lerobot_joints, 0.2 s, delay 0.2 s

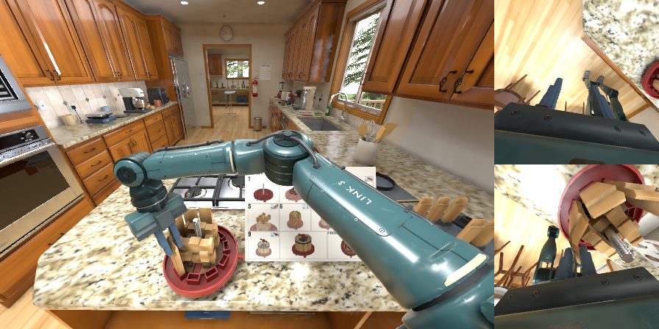R joints 99 -4 -101 69 112 -94 40, 420 63 154, -21 -14 -97, 53 -85 1, 16. L joints 107 80 -84 105 -81 112 -145, 377 424 270, -1 2 -100, 15 -99 -2, 52. Torso joints 484. Base. Camera 116 -29 525, 83 -28 -48, -31 -95 0
{"right_j1.pos": 99.1, "right_j2.pos": -4.5, "right_j3.pos": -100.7, "right_j4.pos": 69.4, "right_j5.pos": 111.6, "right_j6.pos": -94.1, "right_j7.pos": 39.9, "right_grip.pos": 14, "left_j1.pos": 107.1, "left_j2.pos": 79.5, "left_j3.pos": -84.3, "left_j4.pos": 104.7, "left_j5.pos": -81.3, "left_j6.pos": 111.9, "left_j7.pos": -144.7, "left_grip.pos": 48, "t1.pos": 484.4, "forward.pos": 0.0, "left.pos": 0.0, "turn_left.pos": 0.0}

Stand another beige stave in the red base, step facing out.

{"right_j1.pos": 102.8, "right_j2.pos": -3.2, "right_j3.pos": -99.4, "right_j4.pos": 70.4, "right_j5.pos": 114.5, "right_j6.pos": -96.5, "right_j7.pos": 39.8, "right_grip.pos": 14, "left_j1.pos": 107.1, "left_j2.pos": 79.5, "left_j3.pos": -84.4, "left_j4.pos": 104.7, "left_j5.pos": -81.4, "left_j6.pos": 111.9, "left_j7.pos": -144.7, "left_grip.pos": 48, "t1.pos": 484.7, "forward.pos": -0.1, "left.pos": -0.2, "turn_left.pos": 0.0}
